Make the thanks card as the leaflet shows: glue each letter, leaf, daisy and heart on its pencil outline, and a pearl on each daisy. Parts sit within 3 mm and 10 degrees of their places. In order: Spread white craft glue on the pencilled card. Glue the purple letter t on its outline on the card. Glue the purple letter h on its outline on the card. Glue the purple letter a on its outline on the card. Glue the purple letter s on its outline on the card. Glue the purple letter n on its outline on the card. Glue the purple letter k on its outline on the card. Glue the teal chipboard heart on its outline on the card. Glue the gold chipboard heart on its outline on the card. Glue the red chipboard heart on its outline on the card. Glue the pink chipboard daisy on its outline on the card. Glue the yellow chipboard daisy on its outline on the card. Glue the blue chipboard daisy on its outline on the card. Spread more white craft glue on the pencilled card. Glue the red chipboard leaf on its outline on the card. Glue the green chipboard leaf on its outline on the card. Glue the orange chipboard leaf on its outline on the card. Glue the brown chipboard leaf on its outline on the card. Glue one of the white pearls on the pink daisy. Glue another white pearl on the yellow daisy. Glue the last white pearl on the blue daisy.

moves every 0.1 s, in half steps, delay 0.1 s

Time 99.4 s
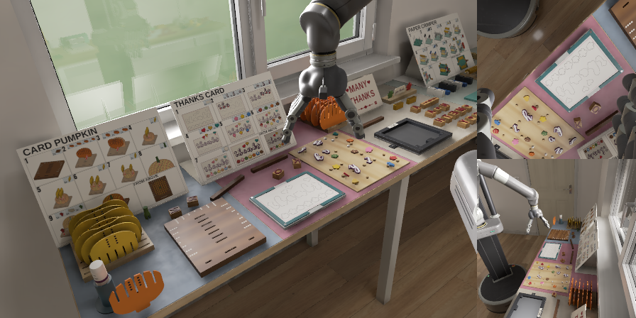C530 R543611462500600500403500523152t500408676i530590678m500590678r470590678e612488417

hold
B500500504
B500500514
B500500528
R498500498 B500500541
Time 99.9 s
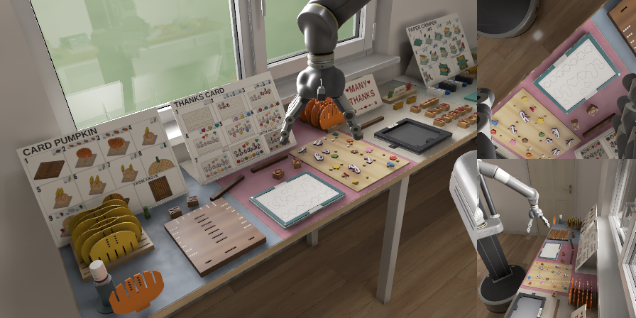C530 R541611461500600500402500521152t500408676i530590678m500590678r470590678e611488416

B500500552
R498500498 B500500561
B500500567
R500498498 B500500571
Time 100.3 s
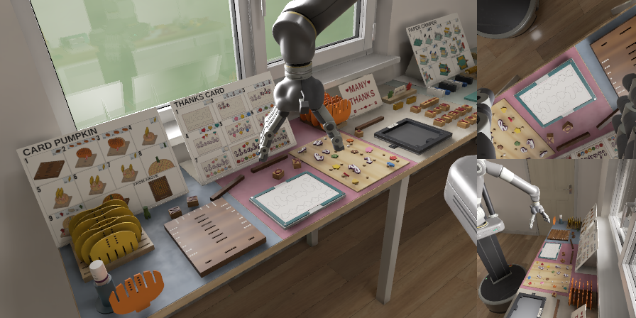C530 R524612443500600500400500503152t500408676i530590678m500590678r470590678e602488413

B499500573
B499500572
B500500568
B500500562
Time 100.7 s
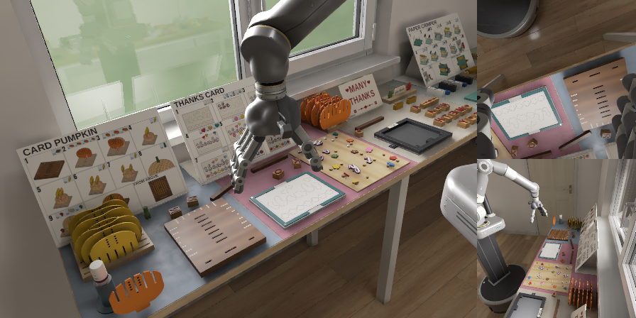C530 R508611417500600500402500481152t500408676i530590678m500590678r470590678e591488405

B500500553
B500500541
R502500502 B500500529
B500500515
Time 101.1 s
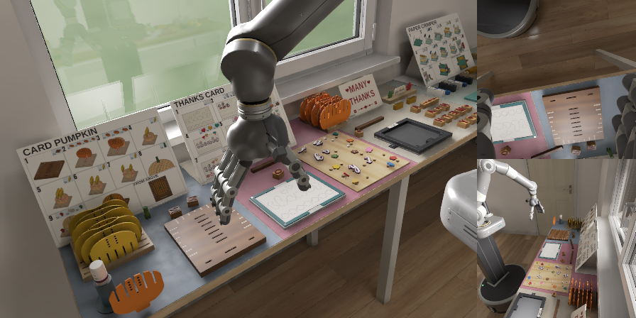C530 R501611399500600500405500468152t500408676i530590678m500590678r470590678e584488397

R501500504 B504500507
B515500509
B530500517
B543501525
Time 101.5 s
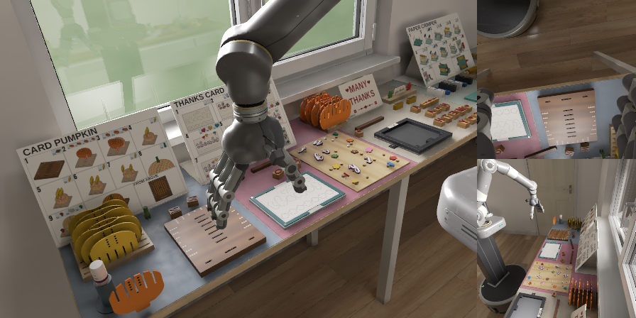C530 R499611397500600500407500464152t500408676i530590678m500590678r470590678e581488398

B551501531
R500500498 B554502532
B551501531
B543501525
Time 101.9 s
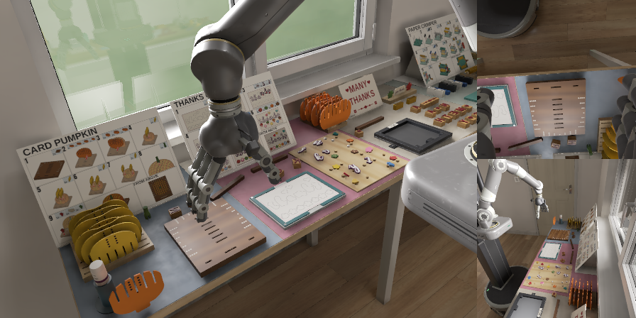C530 R486611406500600500411500455152t500408676i530590678m500590678r470590678e570488413

B530501518
R502498498 B514500509
hold
hold
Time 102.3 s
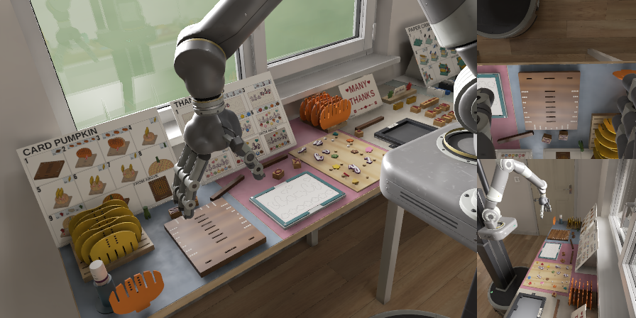C530 R480612409500600500413500451152t500408676i530590678m500590678r470590678e562488422

Ri500501499r500501499 B500500500
Ri500509496r500509496
Ri500517491r500517491
Ri500524487r500524487
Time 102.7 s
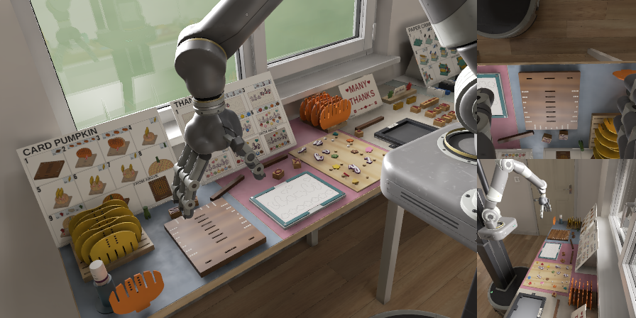C530 R480611409500600500413500451152t500408676i530594676m500590678r470594676e562488422

Ri500519488r500519488
Ri500516489r500516489
Ri500512490r500512490
Ri500508494r500508494
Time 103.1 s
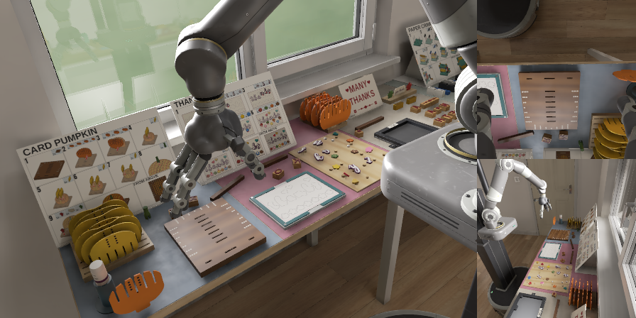C530 R480611409500600500413500451152t500407676i530617663m500590678r470617663e562488422

Ri500506496r500506496
R505500505
R514498518498500498500
R527496537496500499500
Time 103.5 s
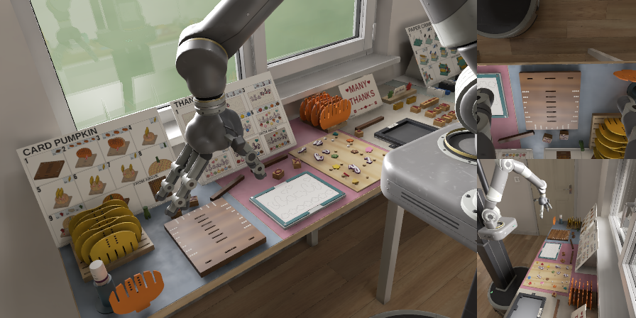C530 R481611410500600500413500451152t500407676i530625657m500590678r470625657e562488422

R543496555494498499500
R558494573492498497500
R568492588490500497500
R573492598490500497500
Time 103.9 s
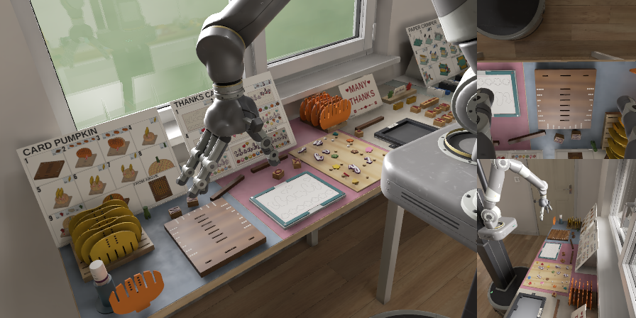C530 R491610423501600495413498450152t500407676i530624658m500590678r470624658e570485426

R577492599489498495500
R577492599489498493500
R575492599489498495500
R575492599489498495500
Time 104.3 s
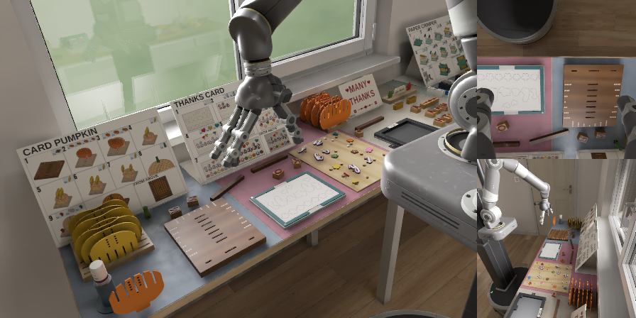C530 R508608445503599486414496449152t500407676i530624658m500590678r470624658e581482430

R575492599489500495500
R575492599489500495500
R575492599489498493500
R575492599491498493500
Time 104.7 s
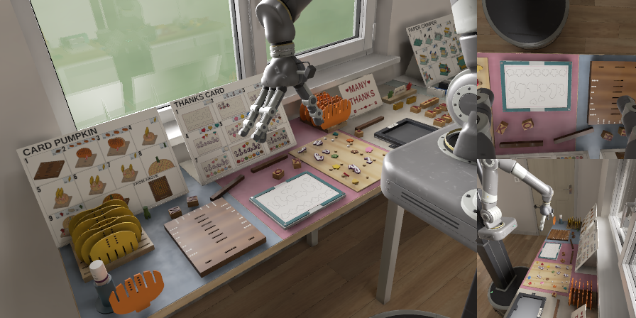C530 R525606467506597478415493448152t500407676i530624658m500590678r470624658e587482436

R575494599491498495500
R575494599489498495500
R575494599489500493500
R575494599491500493500
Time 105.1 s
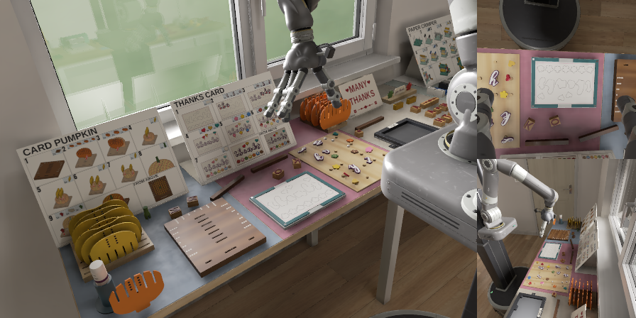C530 R542605488509595470415491448152t500407676i530624658m500590678r470624658e591485445

R575492599491498495500
R575492599489498495500
R575494599489498495500
R573494596491498495500
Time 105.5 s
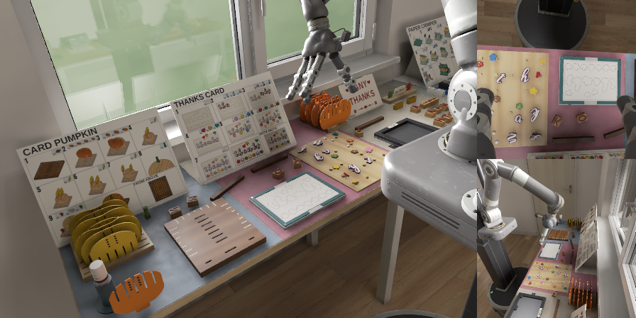C530 R559603510512592462416489448152t500407676i530624658m500590678r470624658e594492459

R567494586491498495500
R558496575493498495500
R542498557496500497500
R527498537498500496500
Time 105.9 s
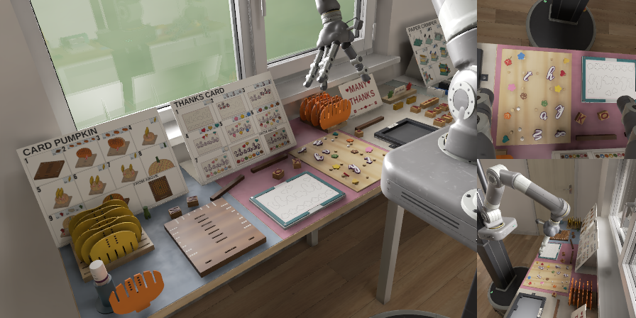C530 R572601527514589457416488447152t500407676i530624658m500590678r470624658e597502472

R512498517
hold
R498500498
hold
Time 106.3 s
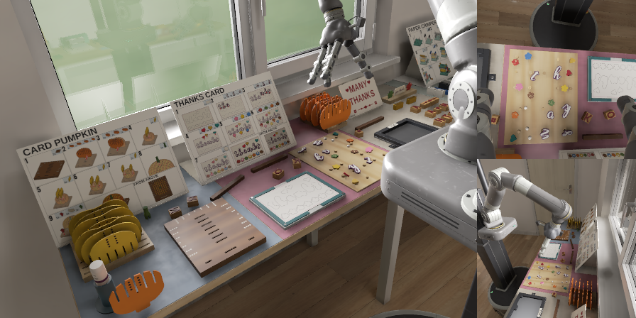C530 R576601532515588456416488447152t500407676i530624658m500590678r470624658e597506475

hold
hold
R498500500
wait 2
R486500488500506500500t500502500m500498500
R470498474500514500500t500511500m500489500
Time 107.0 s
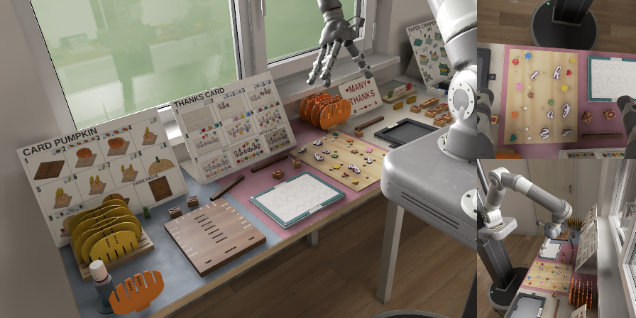C530 R575601532516588456416489447152t500407676i530624658m500590678r470624658e597506475

R451498460500522500500t500512500m500488500
R435500446502530500500t500511499m500489499
R421500434502538500500t500509499m500490499
R409498423502542500500t500507500m500489500
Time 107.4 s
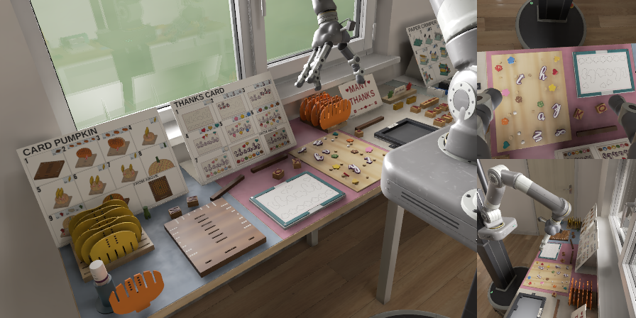C530 R565601523509589455408490462136t500419676i530623658m500578678r470624658e595502471

R405498419502544500500t500507500m500488500
R405498419502544500500t500507500m500488500
R407498419500546500500t500507500m500488500
R405498419500546500500t500507500m500488500
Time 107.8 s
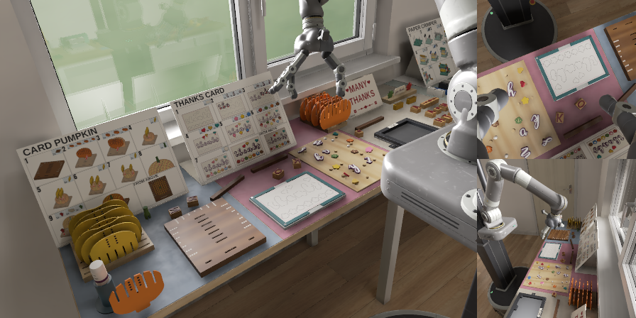C530 R547601508497589455401491489117t500426676i530623658m500566678r470624658e591494461

R405500419502544500500t500508499m500488500
R405500417502544500500t500509500m500488499
R405498417502544502500t500509499m500488493
R405498419500544502500t500509500m500488488
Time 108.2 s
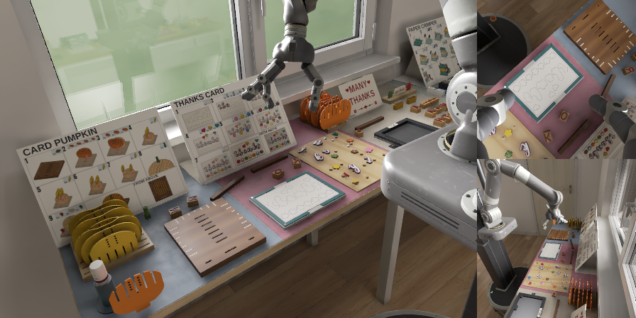C530 R522601488482590460404493528092t500435676i530623658m500550678r470624658e588488450

R405498419500546500500t500510500m500487484
R403498420502546500500t500510500m500490488
R405498417502544500500t500510499m500496493
R405498417500544500500t500512492m500498498
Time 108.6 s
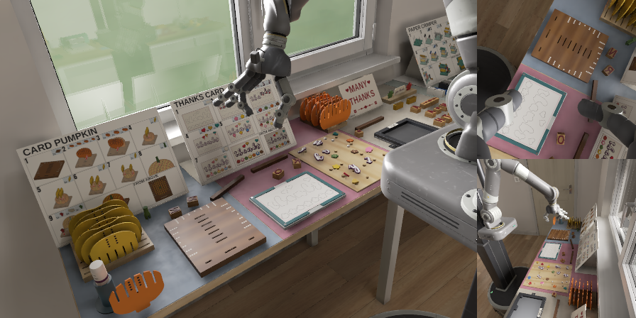C530 R501601470471590469419494559066t500445676i530623658m500534662r470624658e584484439

R403500418500544500500t500512487
R403498418500544500500t500513483m500499500
R405498419500542500500t500511490m500497499r500501499
R409498423502542500500t500498501m500499500
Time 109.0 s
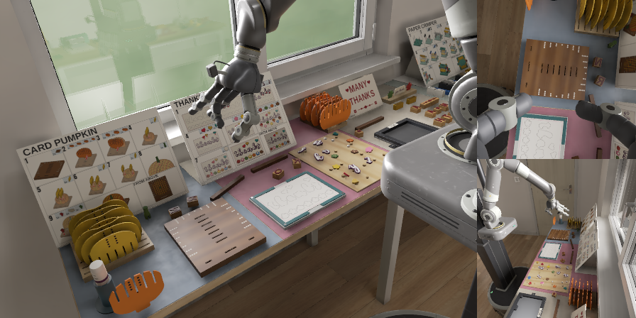C530 R480601453464591479444496582049t500460665i530623658m500532660r470624658e578483430

R414498428502540502500t500499499
R414498428500538502500t500499497
R417500432500536500500t500503496r500502498
R417500432500536500500t500501500i500501499m500497499
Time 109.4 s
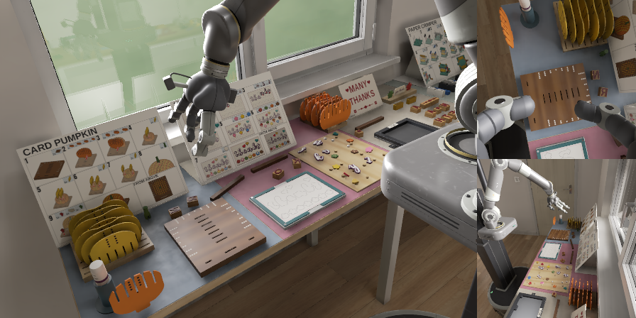C530 R460601437460591491472497596045t500463660i530623658m500531660r470623659e568485421

R416500430500536500500t500506500i500498502m500489496r500499501
R414500428502538500500t500500501i500501499m500499499r500502498
R412502427502540502500t500502499i500502498m500503501r500503497
R407510423500542502500t500500499
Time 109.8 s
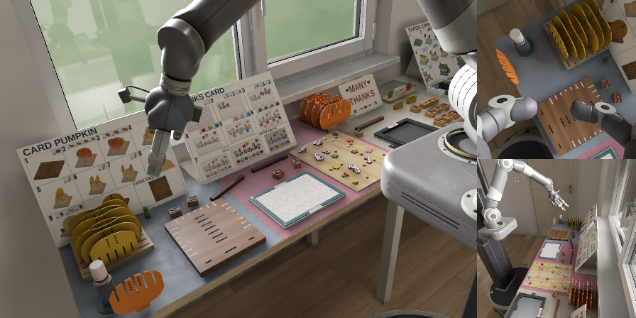C530 R442601422461592502500498600035t500466659i530622659m500525658r470622660e555491409

R405520421500542500500i500503497
R407536423500540500500r500504496
R414552428500538502500
R426570439500534502500
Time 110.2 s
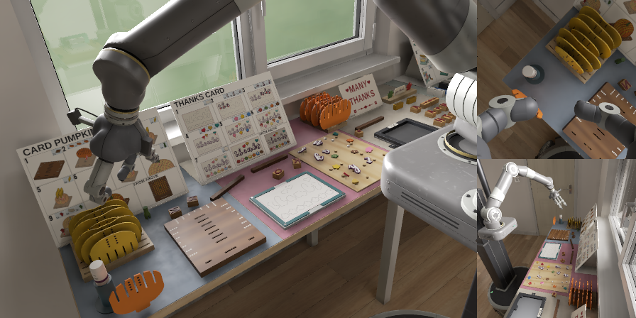C530 R421606405464592513531499595041t500467658i530622659m500531660r470622660e538506392

R437590448500528502500
R455602463500520502500
R471602479500512502500
R485584490
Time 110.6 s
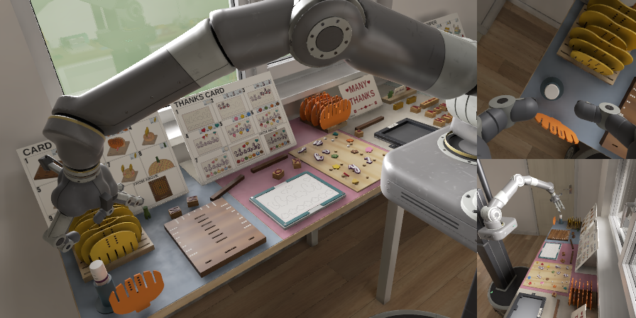C530 R408624393468592521552499586041t500467658i530622659m500531660r470622659e524530381

R494562499499502504500
R500536502
hold
R500500502
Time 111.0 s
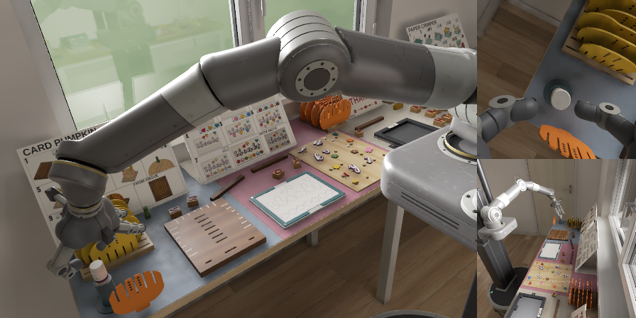C530 R406639392467592521554500584041t500467658i530622659m500531660r470622660e520539379

hold
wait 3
R502500500
hold
hold
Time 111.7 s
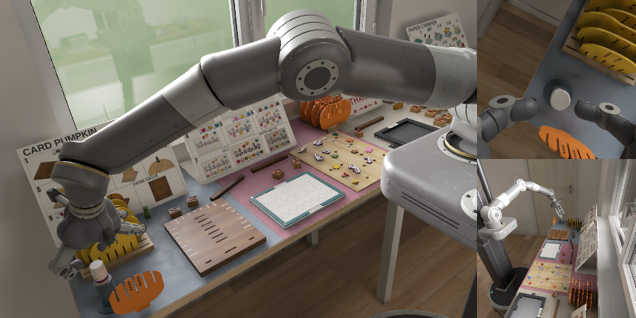C530 R406639392467592521554500584041t500467658i530622659m500531660r470622660e520539379

R499512510
R499528520
R498546516
R501556504
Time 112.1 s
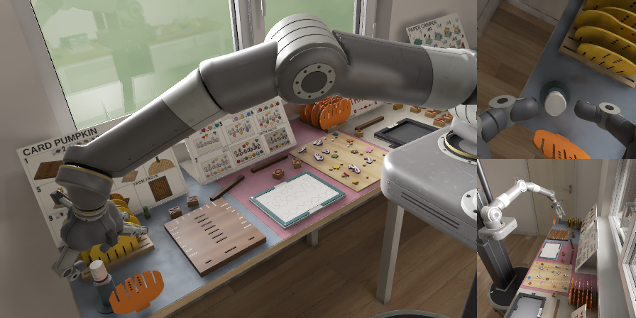C530 R405643395467592521554500584041t500467658i530622659m500531660r470622660e519540380

R502550500
R500536500
R500518500500500500500
hold
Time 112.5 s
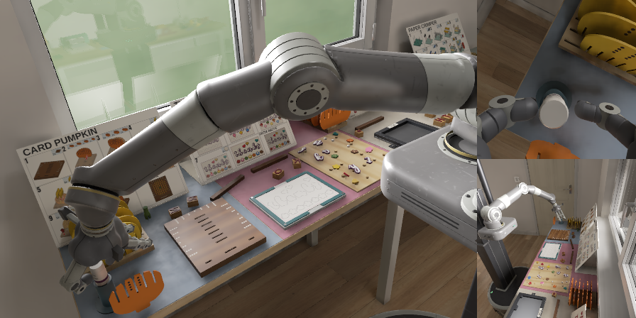C530 R405653395467592521554500584041t500467658i530622659m500531660r470622660e517546380

hold
Rt500505500i500503497m500496500r500503497
Rt500506500m500495500
hold
Rt500504500i500503497m500495500
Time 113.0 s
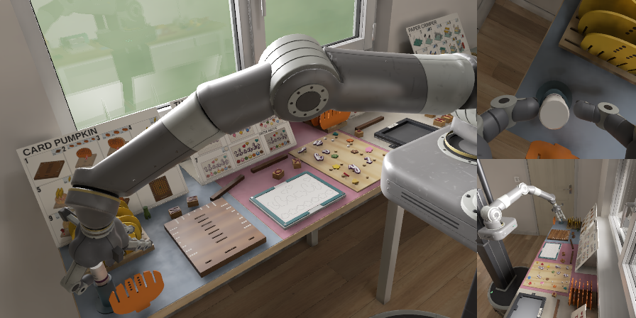C530 R405653395467592521554500584036t500469658i530622660m500528660r470621660e517547380

Rm500495500
Rt500502500m500495500
Rt500503500m500495500
Rt500499499i500503497m500499499r500503497
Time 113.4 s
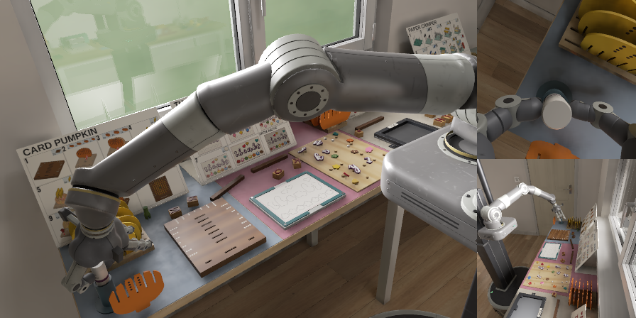C530 R405653395467592521554500584027t500473658i530621660m500523660r470621660e517547380

Rt500501499i500500499m500496498r500500499
Ri500496503r500496503
Rt500504499i500495504m500495498r500495504
Ri500496503r500496503
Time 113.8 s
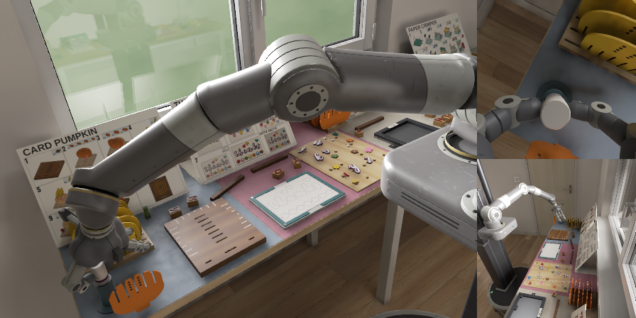C530 R405653395467592521554500584026t500472658i530615665m500522660r470615665e517547380

Ri500498501r500498501
Ri500499500r500499500
Ri500501499r500501499
R500496500i500503498r500503498
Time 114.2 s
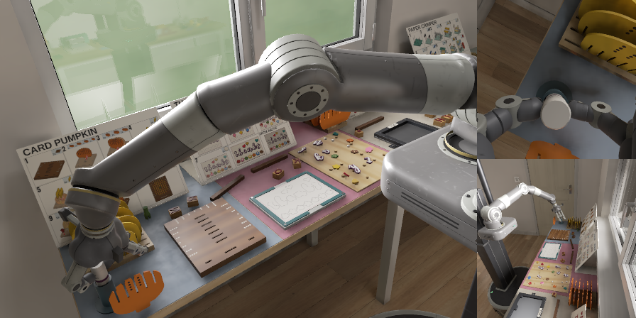C530 R405653395467592521554500584026t500473658i530607671m500522660r470607671e517547380

R500480500
R500458500
R502430500
R507414505500498500500
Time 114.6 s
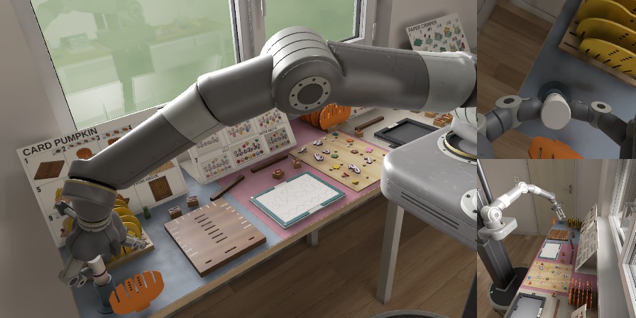C530 R405647395467592521554500584026t500473658i530608670m500522660r470608670e518544380

R530432526500492500500
R557462549502486498500
R577480565500482498500
R588488573500478500500
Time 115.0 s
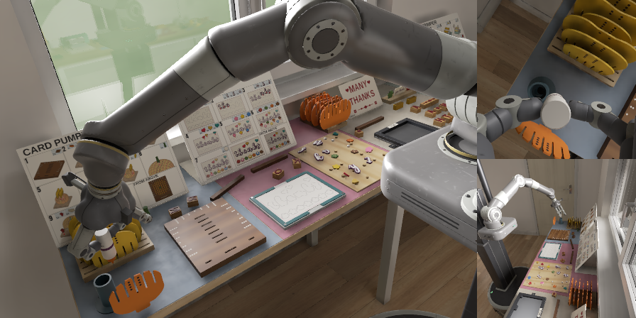C530 R414635402466592519547499588026t500473658i530609670m500522660r470609670e524528383

R599494582500474500500
R601498584500474498500
R602500586500474498500
R601500584500476498500
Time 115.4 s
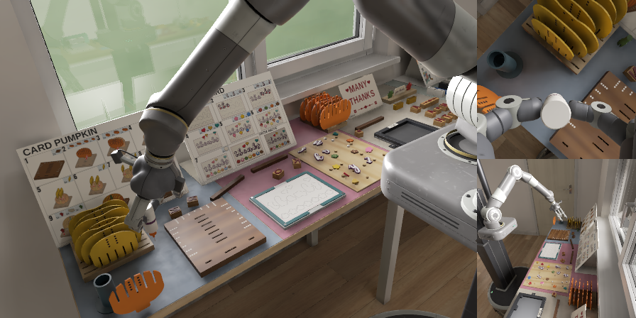C530 R433633417462592513532499595025t500473658i530609670m500522660r470609670e535508397

R599500584500476498500e552454590
R595500581498476496500e551464584
R591500577498476496500e553470582
R588500575498478498500e555474580
